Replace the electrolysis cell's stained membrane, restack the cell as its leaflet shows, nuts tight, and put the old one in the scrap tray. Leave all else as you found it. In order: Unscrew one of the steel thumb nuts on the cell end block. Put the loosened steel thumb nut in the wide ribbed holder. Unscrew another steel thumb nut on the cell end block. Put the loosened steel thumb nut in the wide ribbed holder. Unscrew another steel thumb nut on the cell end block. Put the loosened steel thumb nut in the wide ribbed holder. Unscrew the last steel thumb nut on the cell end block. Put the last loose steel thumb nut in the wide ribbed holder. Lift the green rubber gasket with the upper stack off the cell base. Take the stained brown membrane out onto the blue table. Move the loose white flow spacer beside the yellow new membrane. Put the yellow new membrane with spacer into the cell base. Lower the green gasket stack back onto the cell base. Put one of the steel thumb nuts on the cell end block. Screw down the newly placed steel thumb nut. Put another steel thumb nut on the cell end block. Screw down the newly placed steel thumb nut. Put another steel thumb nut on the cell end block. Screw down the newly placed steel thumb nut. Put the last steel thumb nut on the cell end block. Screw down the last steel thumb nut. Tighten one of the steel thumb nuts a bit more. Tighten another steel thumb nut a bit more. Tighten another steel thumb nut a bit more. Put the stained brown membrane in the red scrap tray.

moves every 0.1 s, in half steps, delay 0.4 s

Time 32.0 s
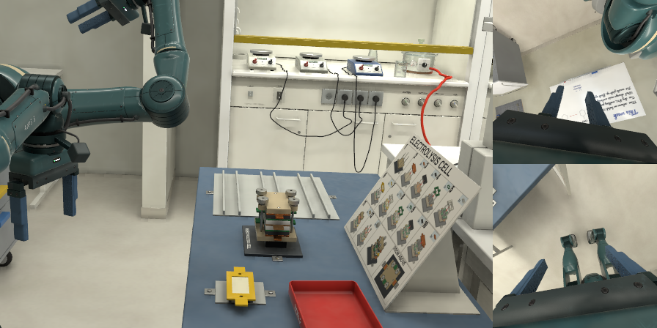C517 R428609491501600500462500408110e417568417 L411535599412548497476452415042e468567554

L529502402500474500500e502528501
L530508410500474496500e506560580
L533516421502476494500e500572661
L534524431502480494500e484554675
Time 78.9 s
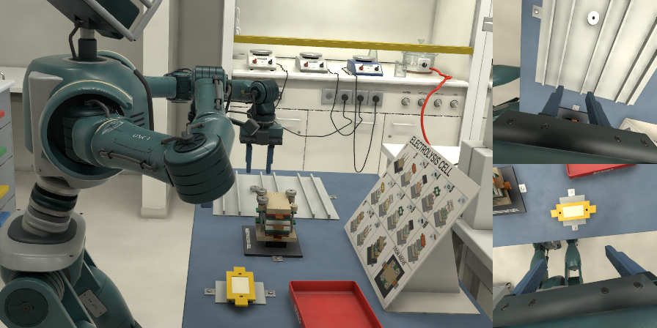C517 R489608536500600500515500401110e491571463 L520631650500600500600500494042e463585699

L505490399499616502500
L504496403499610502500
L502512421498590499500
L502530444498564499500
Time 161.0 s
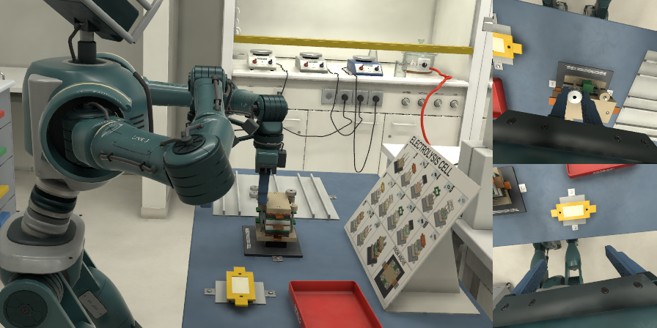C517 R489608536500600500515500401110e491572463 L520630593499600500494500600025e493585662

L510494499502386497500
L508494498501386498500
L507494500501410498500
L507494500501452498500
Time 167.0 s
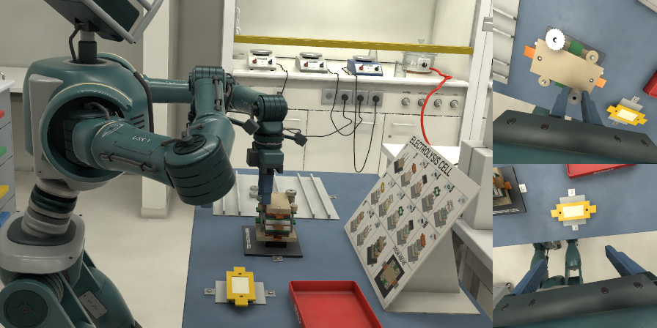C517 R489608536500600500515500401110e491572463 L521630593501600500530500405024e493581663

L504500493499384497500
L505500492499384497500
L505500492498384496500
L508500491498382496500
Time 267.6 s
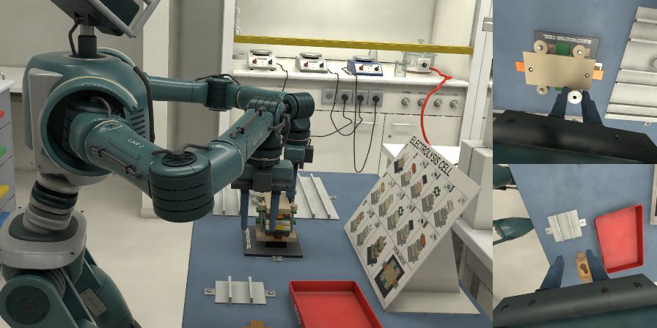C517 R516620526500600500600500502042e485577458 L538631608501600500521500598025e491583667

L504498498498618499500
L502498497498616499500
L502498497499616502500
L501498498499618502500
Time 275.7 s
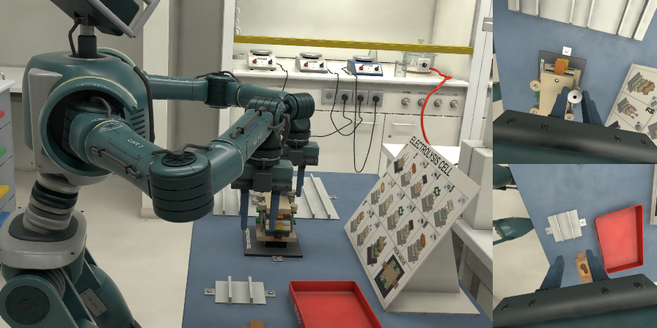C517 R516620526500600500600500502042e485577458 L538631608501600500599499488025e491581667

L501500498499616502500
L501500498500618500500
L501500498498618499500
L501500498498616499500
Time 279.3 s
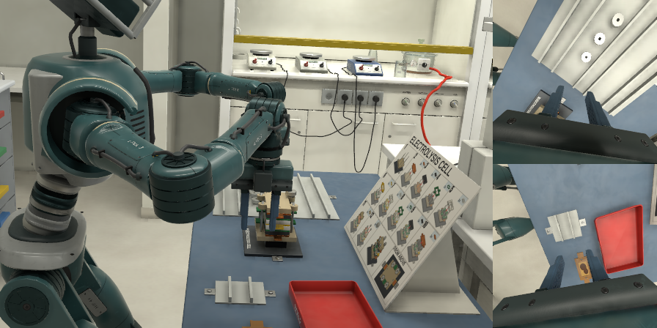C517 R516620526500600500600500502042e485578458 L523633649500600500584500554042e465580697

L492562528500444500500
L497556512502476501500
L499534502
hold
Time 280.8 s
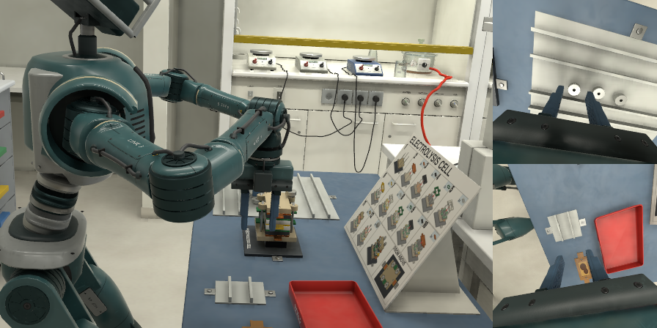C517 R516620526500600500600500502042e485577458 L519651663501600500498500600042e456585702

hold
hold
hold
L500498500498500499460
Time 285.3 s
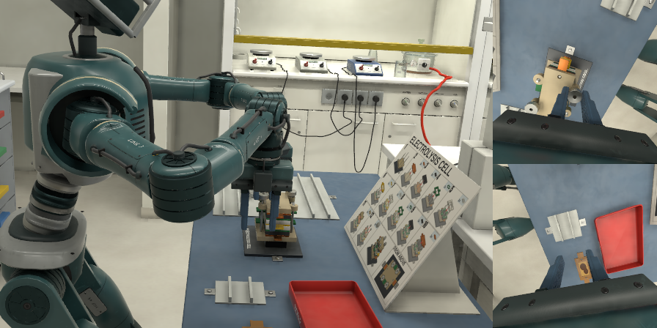C517 R516620526500600500600500502042e485577458 L520629593501600500401501490024e493580663

L502504501500612500500
L503504499500618500500
L503504499500620500500
L503504499500618500500
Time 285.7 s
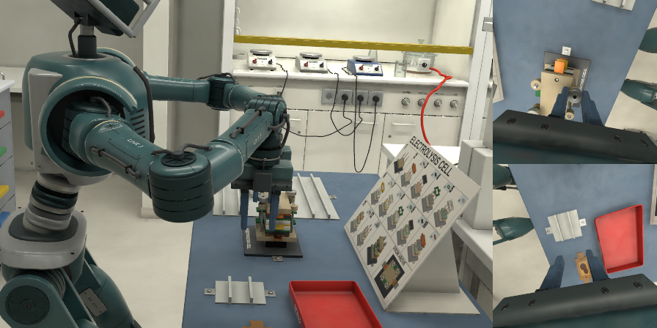C517 R516620526500600500600500502042e485577458 L520630592501600500401501511024e493581663

L503504499500618500500
L503504499500618500500
L503504499500618500500
L504504498500618500500
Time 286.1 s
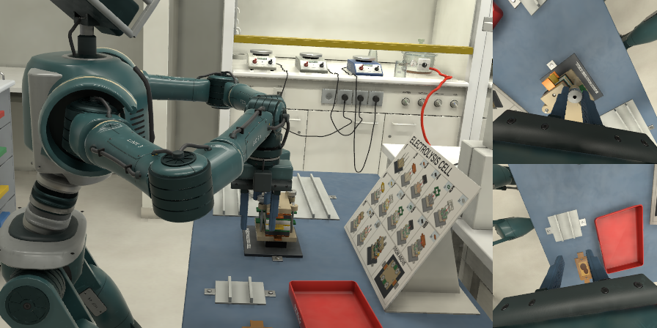C517 R516620526500600500600500502042e485577458 L520630593501600500442500581024e493580663

L504504498499618502500
L504504498499620502500
L504504498498618499500
L504504498498618499500
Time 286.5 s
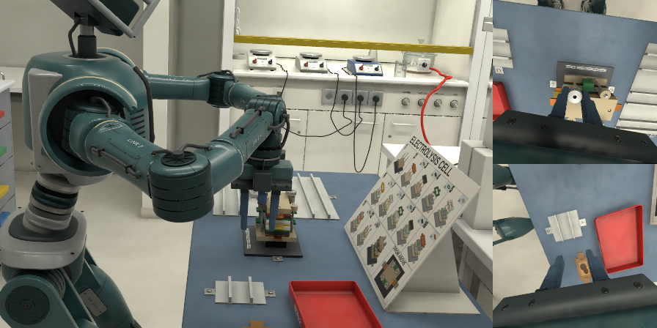C517 R516620526500600500600500502042e485577458 L520630593501600500521499598024e493579663

L504504498497618501500
L502504497497618501500
L502504497499618502500
L502504497499620502500
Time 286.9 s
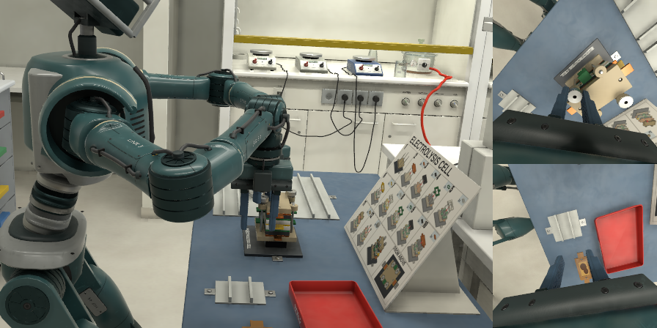C517 R516620526500600500600500502042e485577458 L520630593501600500587499550024e493578663

L502504497499620502500
L502504497499618502500
L502504497499618502500
L501502498499618502500
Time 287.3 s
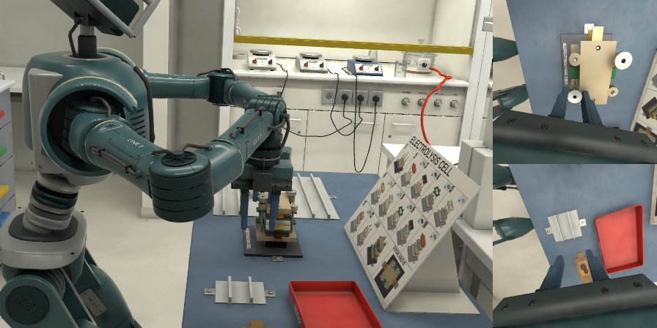C517 R516620526500600500600500502042e485577458 L520630593501600500595499469024e493578663

L501502498500618500500
L501502498500618500500
L501502498499618502500e501492498
L501502498499618502500
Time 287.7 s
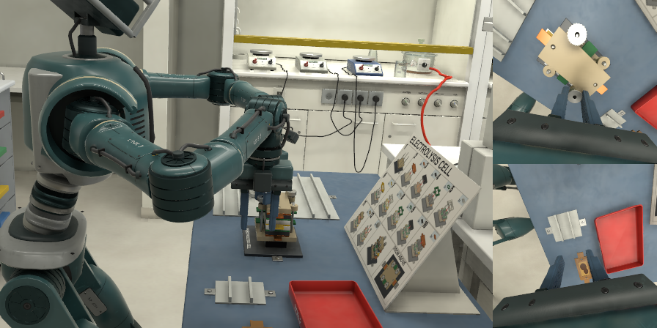C517 R516620526500600500600500502042e485577458 L520630593501600500540500408024e493577663

L501502498500618500500
L501502498498610499500
L501502498499572502500
hold
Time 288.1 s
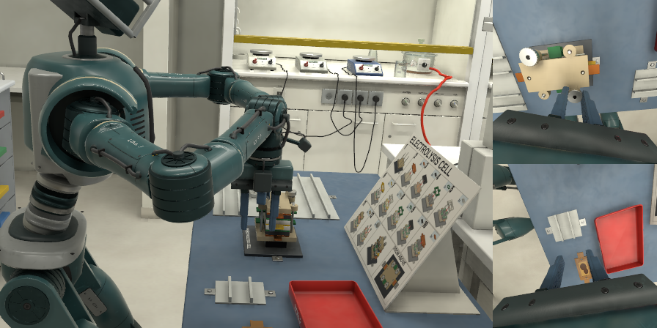C517 R516620526500600500600500502042e485577458 L520630593500600500458501409024e493577663

L503502499500504500500
hold
L503502499498500499515
L503502499498500499509
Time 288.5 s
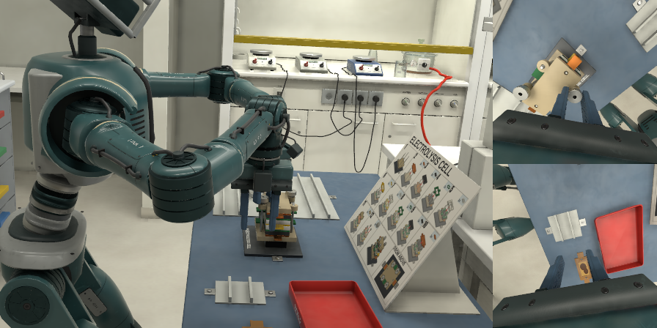C517 R516620526500600500600500502042e485577458 L520630593501600501413501452024e493576663

L500502500
hold
L497500501500490500500
L500500500500452500500
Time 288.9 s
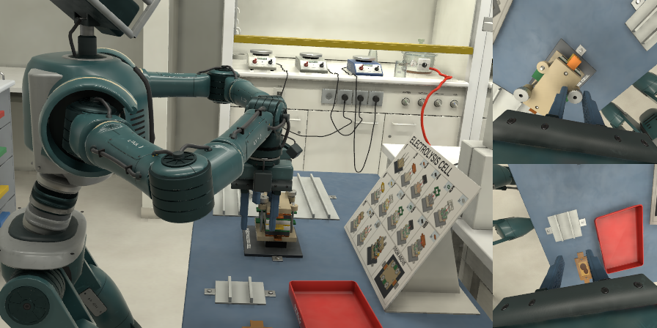C517 R516620526500600500600500502042e485577458 L521631592501600500412501452033e493576663

L500498500502410501500
L500498500500388500500
L500498500500384500500
L500500500500384500500
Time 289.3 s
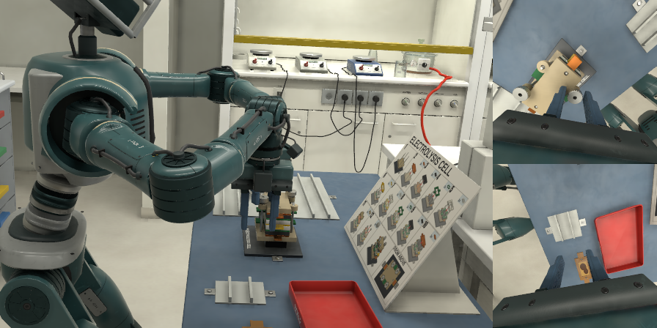C517 R516620526500600500600500502042e485577458 L520631593501600500415501447033e493576663

L500500500500384500500
L500500500500382500500
L500500500500382500500
L500500500500382500500
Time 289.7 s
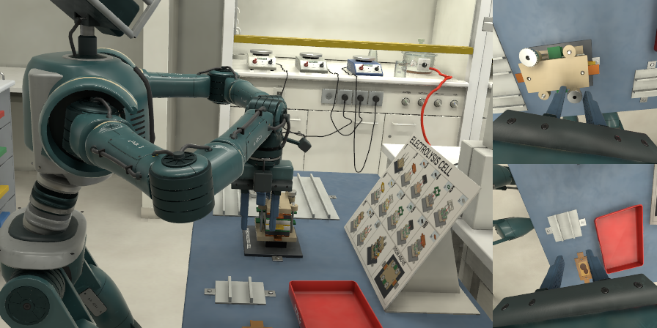C517 R516620526500600500600500502042e485577458 L520630593501600500478500403033e493577663

L500500500500384500500
L500500500500384500500
L500502500500384500500
L500500500500382500500
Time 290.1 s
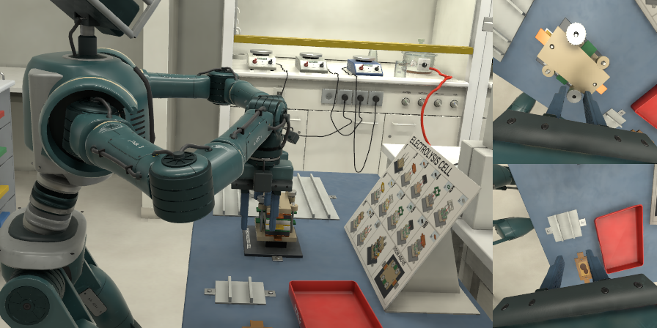C517 R516620526500600500600500502042e485577458 L520630593500600500558500418033e493577663

L500500500500382500500
L500500500500384500500
L500500500502384501500
L500500500502382501500
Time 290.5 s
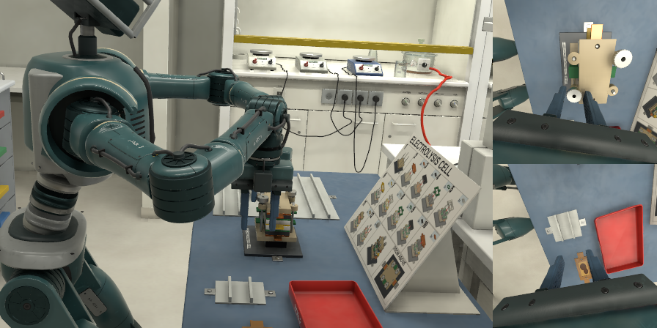C517 R516620526500600500600500502042e485577458 L520630592501600499599499488033e493578663

L500500500501382498500
L500500500501384498500e500498500
L500500500500384500500
L500500500500382500500
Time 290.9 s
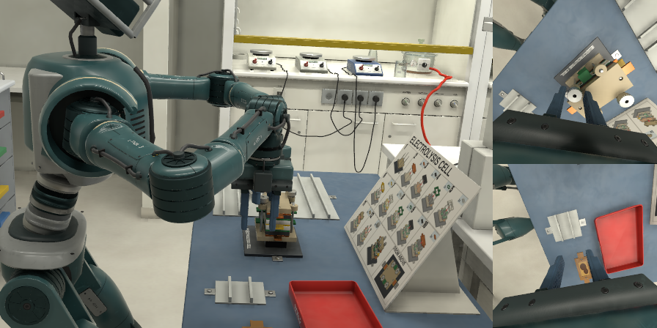C517 R516620526500600500600500502042e485577458 L520630593500600500575500566033e493579663

L500502500500382500500
L500500500500384500500
L500500500500384500500
L500500500502384501500
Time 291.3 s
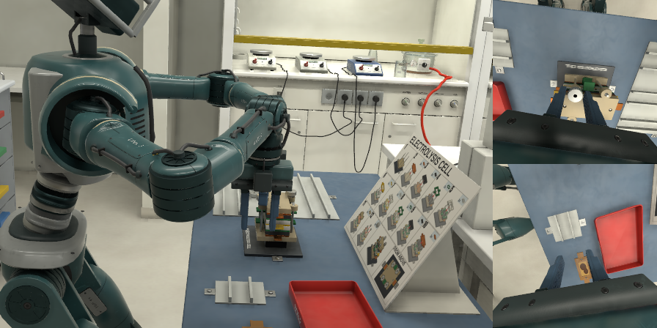C517 R516620526500600500600500502042e485577458 L520630592501600500501500600033e493579663

L500500500502382501500
L500500500500382500500
L500500500500390500500
L500500500500430500500
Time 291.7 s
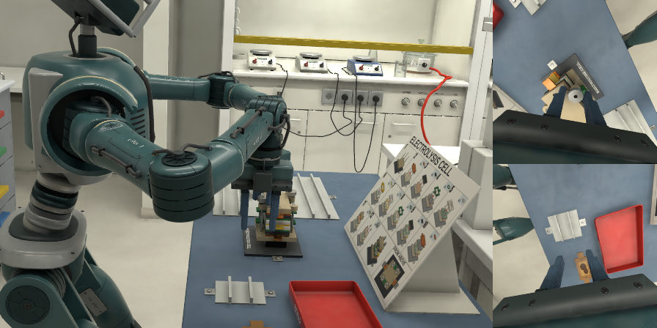C517 R516620526500600500600500502042e485577458 L521630593501600500426501567033e493580663

hold
L500500500500496500500
hold
L500500500500500500467
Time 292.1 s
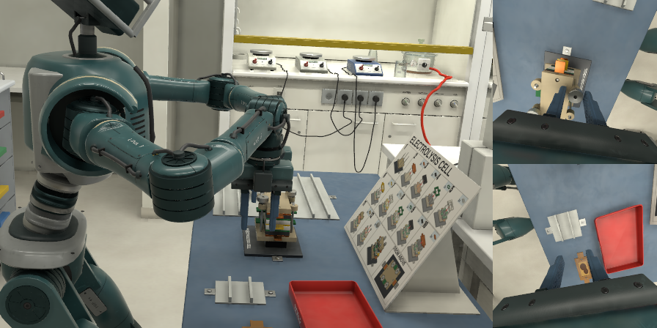C517 R516620526500600500600500502042e485577458 L521630593501600500400501495033e493581663

hold
hold
hold
L502500501500508500500
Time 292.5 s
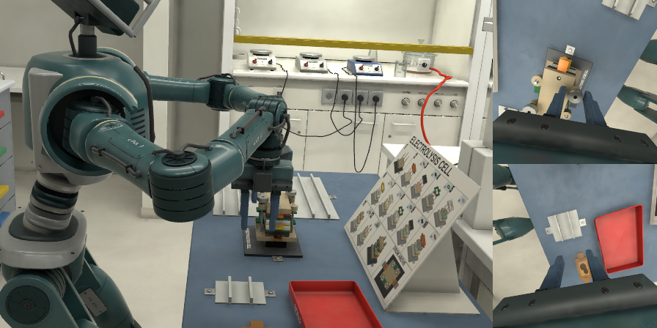C517 R516620526500600500600500502042e485577458 L521630593501600500401501490032e493581662

L502500501500548500500
L502500501500590500500
L503500499500612500500
L503500499500616500500
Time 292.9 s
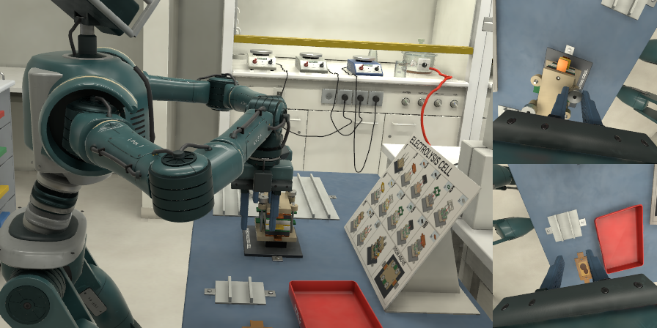C517 R516620526500600500600500502042e485577458 L520630592500600500400500490024e493581662

L503500499500618500500
L503500499498618499500
L503500499498618499500
L503500499500618500500
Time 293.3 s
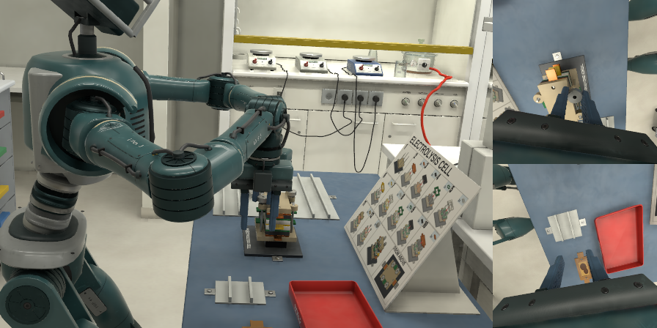C517 R516620526500600500600500502042e485577458 L520630592501600500413500550024e493581662

L504500498498618499500
L504500498498618499500
L504500498498618499500
L504500498498618499500
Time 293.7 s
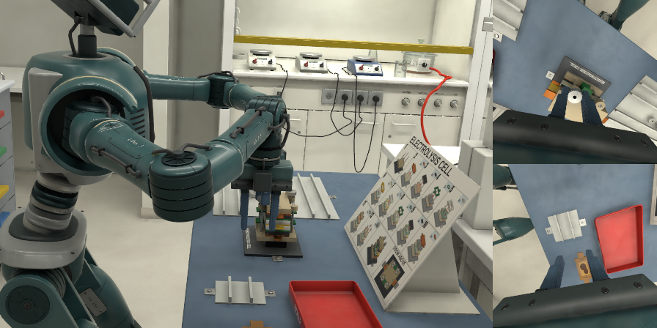C517 R516620526500600500600500502042e485577458 L520630593501600500479500598024e493580663

L504500498498620499500
L504500498498618499500
L504500498498618499500
L502500497497618501500
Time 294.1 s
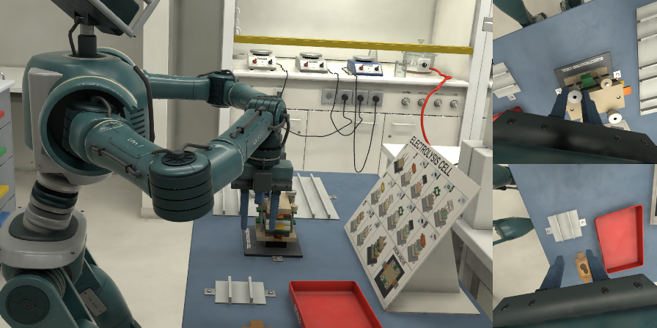C517 R516620526500600500600500502042e485577458 L520630593501600500559499581024e493579663

L502500497499618502500
L502500497499618502500
L502500497500620500500
L502500497498618499500
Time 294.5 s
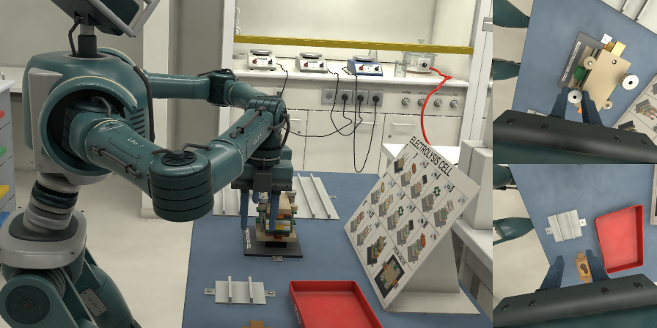C517 R516620526500600500600500502042e485577458 L520631593501600500599499510024e493578663

L502500497499618502500
L501500498499618502500
L501500498500620500500
L501500498498620499500
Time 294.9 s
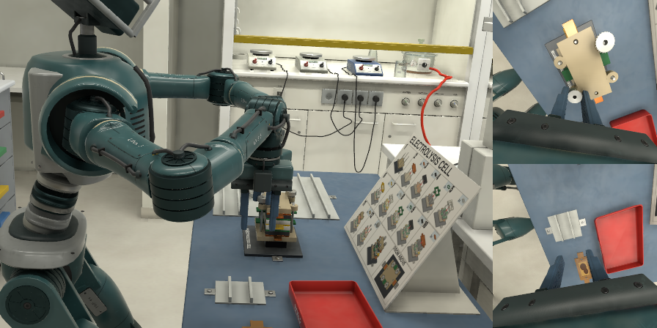C517 R516620526500600500600500502042e485577458 L520631593501600500574500432024e493578663

L501500498498618499500
L501500498500616500500
L501500498500616500500
L501500498500610500500
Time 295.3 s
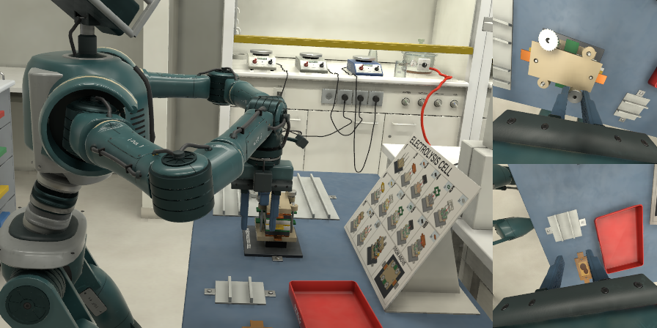C517 R516620526500600500600500502042e485577458 L520631593500600500498500400024e493577663

L501500498500572500500
hold
hold
hold
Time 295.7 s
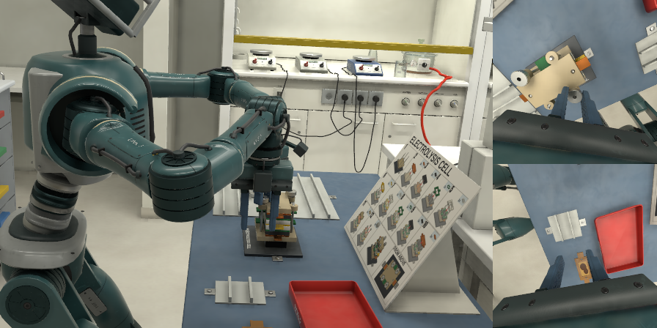C517 R516620526500600500600500502042e485577458 L520631593501600500425501434024e493577663

L503500499500500500514
L503500499500500500509
hold
hold
L497500501500474500500
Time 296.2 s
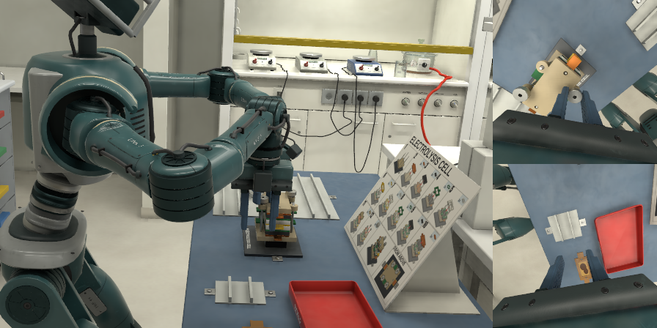C517 R516620526500600500600500502042e485577458 L520631593501600501412501452024e493577663

L498500499500430500500e500496500
L500500500500396500500
L500500500500384500500
L500500500500382500500
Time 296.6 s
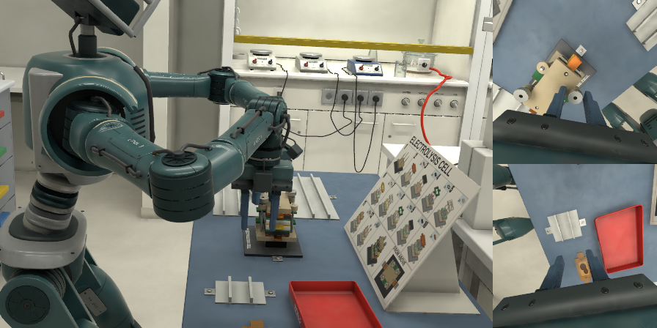C517 R516620526500600500600500502042e485577458 L521631592501600501412501452033e493577662

L500500500500384500500
L500500500500384500500
L500500500500382500500
L500500500500382500500
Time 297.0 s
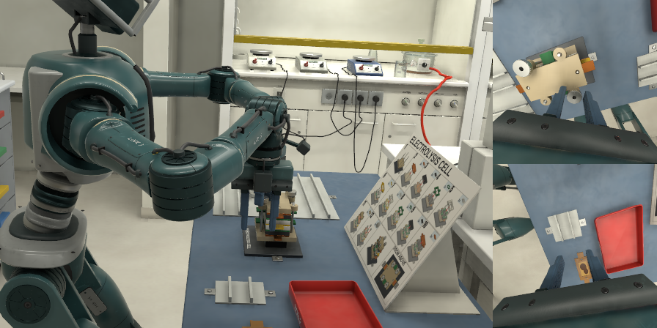C517 R516620526500600500600500502042e485577458 L520631592501600500458501409033e493576662

L500500500500382500500
L500500500500384500500
L500500500501384498500
L500500500501382498500
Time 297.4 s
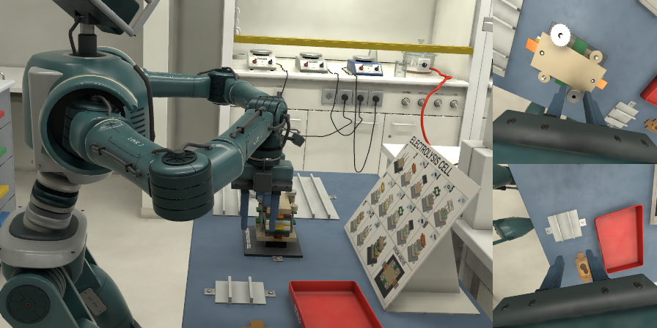C517 R516620526500600500600500502042e485577458 L520631592500600500539500408033e493577663

L500500500500382500500e501498498
L500500500500384500500
L500500500500384500500
L500500500500384500500
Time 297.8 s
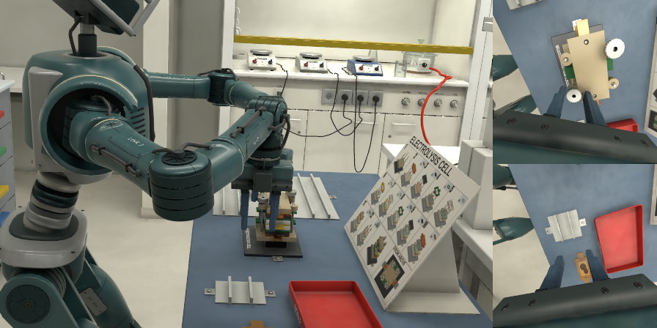C517 R516620526500600500600500502042e485577458 L521631592501600500595499468033e493578663

L499500502500382500500
L500500500500382500500
L500500500500384500500
L500500500500384500500
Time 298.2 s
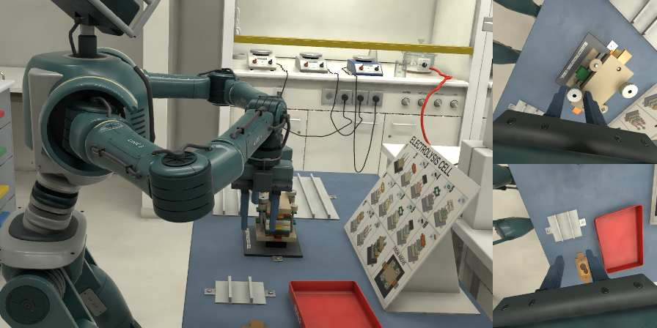C517 R516620526500600500600500502042e485577458 L521631592501600500587499549033e493578663

L500500500500382500500
L500500500502384501500
L500500500502384501500
L500500500500382500500
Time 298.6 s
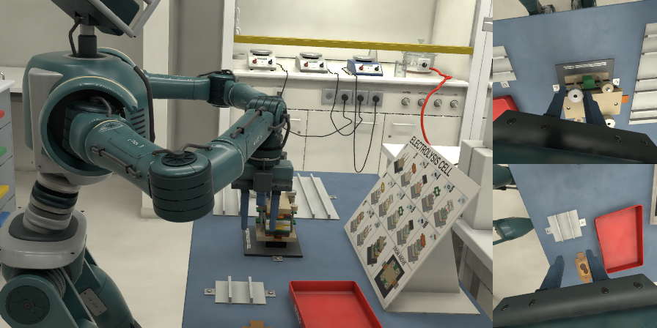C517 R516620526500600500600500502042e485577458 L521631592501600500522500598033e493579663

L500500500501382498500
L500500500500384500500
L498500499500384500500
L500502500500408500500
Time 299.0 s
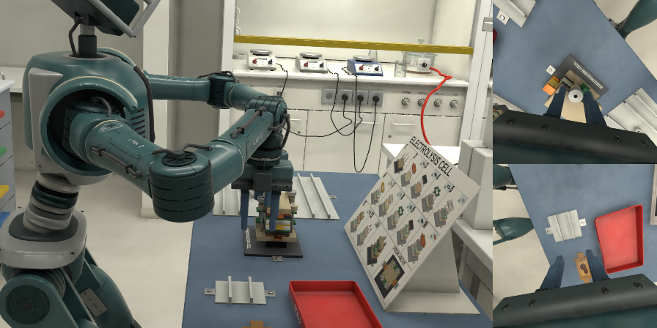C517 R516620526500600500600500502042e485577458 L521630592501600500442500581033e493580663

L500500500500452500500
L500500500
hold
hold
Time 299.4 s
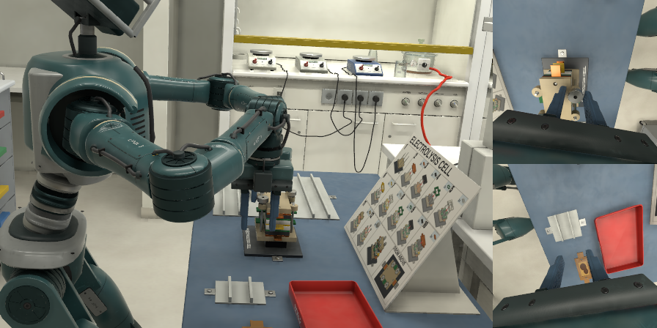C517 R516620526500600500600500502042e485577458 L520630592501600500401501511033e493581663

L500500500502500501467
hold
L500500500500500500500
hold
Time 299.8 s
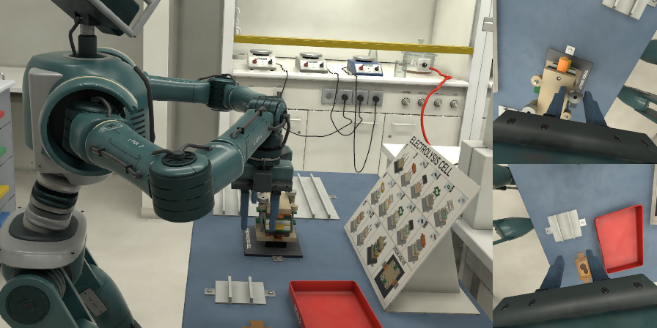C517 R516620526500600500600500502042e485577458 L520631592501600500401501490033e493582662

L502500501500526500500
L502500501500570500500
L503500499498604499500
L503500499498616499500
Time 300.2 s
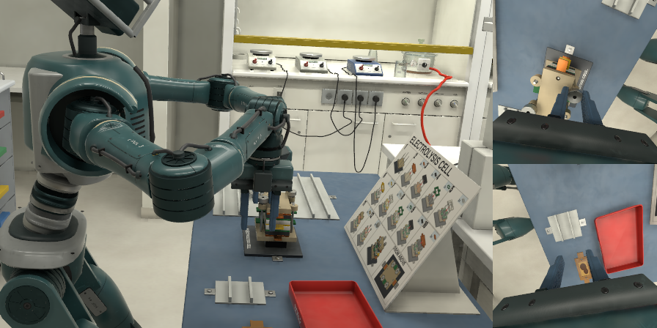C517 R516620526500600500600500502042e485577458 L520631592501600500401501490025e493581662

L503500499500618500500
L503500499500618500500
L503500499500618500500
L503500499500618500500
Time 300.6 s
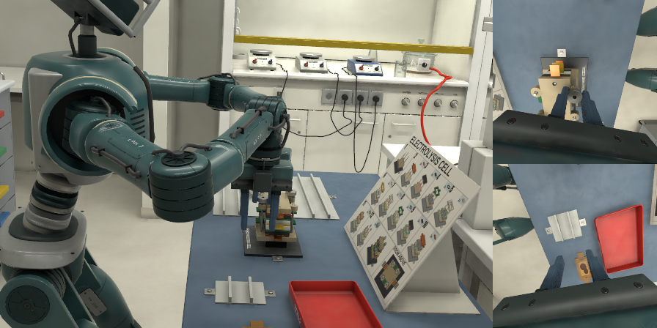C517 R516620526500600500600500502042e485577458 L520631592501600500405501531025e493581662

L503500499500618500500
L504500498499618502500
L504500498499620502500
L504500498498620499500
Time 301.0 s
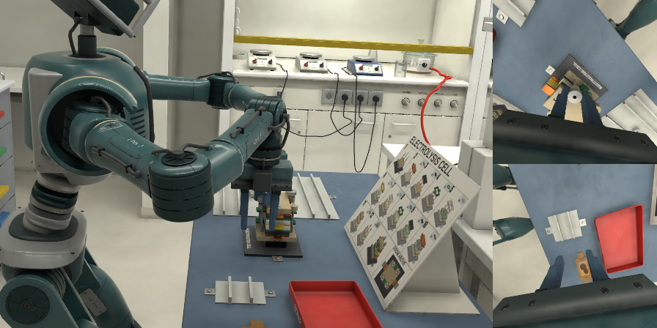C517 R516620526500600500600500502042e485577458 L520631593501600500459500591025e493580663

L504500498498618499500
L504500498498618499500
L504500498497618501500
L502500497497618501500
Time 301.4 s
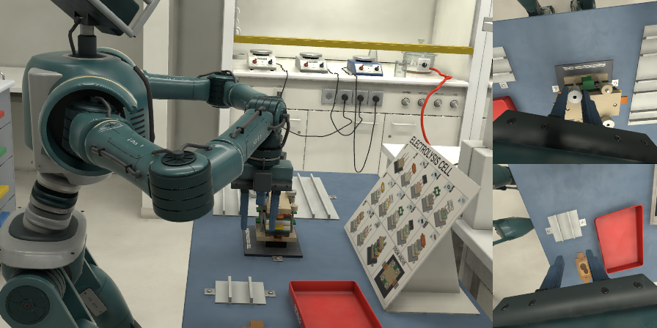C517 R516620526500600500600500502042e485577458 L520631593500600500541499591025e493579663

L502500497497618501500
L502500497497618501500
L502500497497618501500
L502500497499620502500e501492498
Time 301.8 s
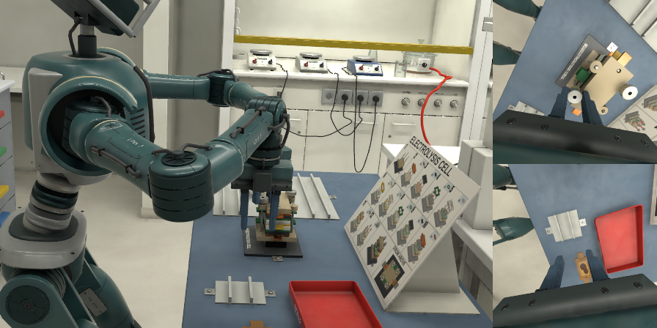C517 R516620526500600500600500502042e485577458 L520631593501600500595499530025e493578663

L502500497500620500500
L502500497500618500500
L501500498500618500500
L501500498500618500500
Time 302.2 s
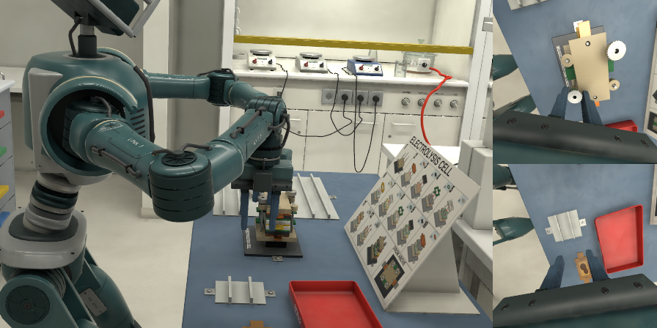C517 R516620526500600500600500502042e485577458 L520631593501600500586499450025e493578663

L501500498499618502500
L501500498499618502500
L501500498500618500500
L501500498500618500500
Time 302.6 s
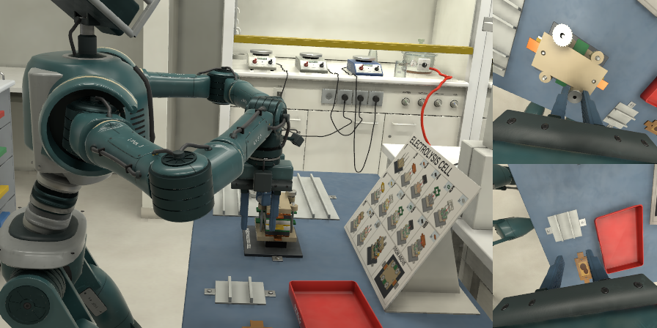C517 R516620526500600500600500502042e485577458 L520631593501600500520500402025e493577663

L501500498500592500500
L501500498498548499500
hold
hold
